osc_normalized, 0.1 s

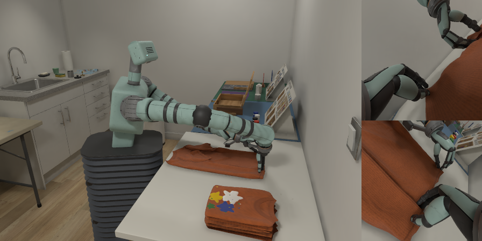R 639 -331 21, -13 -27 -95, 43 85 -30, 26, tips 12 20 105, 18 58 106, 3 59 105. L 698 -160 22, 54 -35 -77, -65 41 -64, 2, tips 12 -32 105, 17 -47 105, 3 -47 105. Base. Camera 197 -1400 690, 7 93 -35, 100 -9 -3

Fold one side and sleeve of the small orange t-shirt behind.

[-0.005, -0.010, -0.006, 0.000, 0.000, 0.000, 0.36, 0.000, 0.000, 0.000, 0.000, 0.000, 0.000, 0.000, 0.000, 0.000, 0.000, 0.000, 0.000, 0.000, 0.000, 0.000, 0.96, 0.000, 0.000, 0.000, 0.000, 0.000, 0.000, 0.000, 0.000, 0.000, 0.000, 0.000, 0.000]
